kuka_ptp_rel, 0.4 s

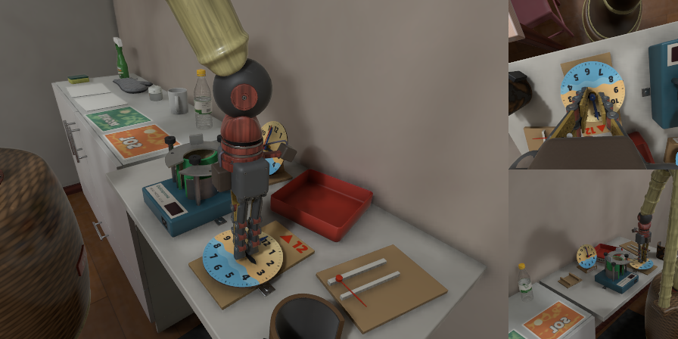R joints 11 12 42 100 0 26 158, 495 -97 61, 0 0 -100, -20 98 0, 20. Torso joints 261. Camera 389 -516 452, 25 84 -49, 96 -27 2

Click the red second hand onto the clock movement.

PTP_REL {A1 0.74, A2 0.29, A3 -2.02, A4 -1.81, A5 0.19, A6 3.67, A7 -8.17}
